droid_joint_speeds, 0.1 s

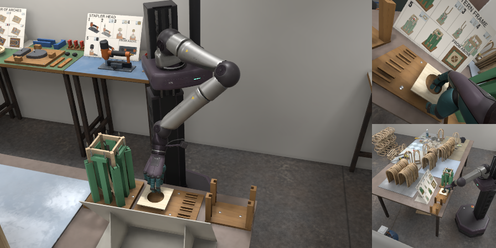R joints -22 95 -40 113 -9 -47 73, 421 -172 35, 0 0 -100, 83 -56 0, 33, tips 15 23 124, 24 71 125, 6 71 125, -10 40 66, -22 39 60. Torso joints 811. Base. Camera 1538 -387 1086, -80 24 -55, 30 95 -2

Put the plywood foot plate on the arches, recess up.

[-0.01, 0.01, -0.01, 0.00, 0.00, 0.00, 0.02, 0.65, 0.000, 0.000, 0.000, 0.000, 0.000, 0.000, 0.000, 0.000, 0.000, 0.000, 0.000, 0.000, 0.000, 0.000, 0.000, 0.000, 0.000, 0.000, 0.00]
